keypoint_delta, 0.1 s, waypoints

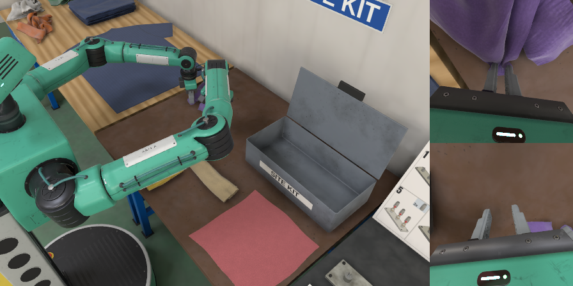R -9 914 1038, 0 100 -1, -92 0 39, 37. L -123 998 1249, 1 100 0, 18 0 -98, 13. Base. Camera 1012, -1 71 70, 100 2 0

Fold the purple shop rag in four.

R500500500 L501504504497500507499500493 B500500500
